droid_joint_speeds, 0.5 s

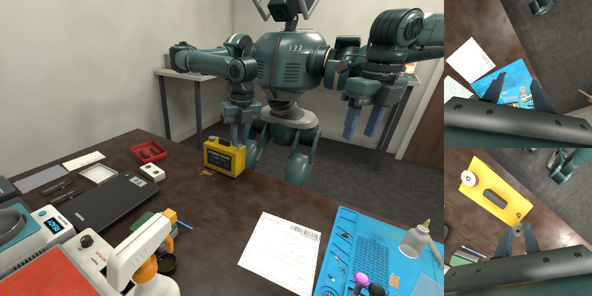R joints 93 9 -91 88 -87 90 -153, 436 29 137, 0 -1 -100, -78 62 0, 21. L joints 134 65 -124 110 -71 91 -91, 403 324 232, 0 0 -100, -76 65 0, 50. Torso joints 308. Base. Camera 950 316 436, -72 -49 -48, -57 82 0

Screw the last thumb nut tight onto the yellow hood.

[0.01, 0.03, 0.01, 0.08, -0.01, 0.00, 0.01, 0.91, 0.00, 0.00, 0.00, 0.00, 0.00, 0.00, 0.00, 0.54, 0.000, 0.000, 0.000, 0.000]
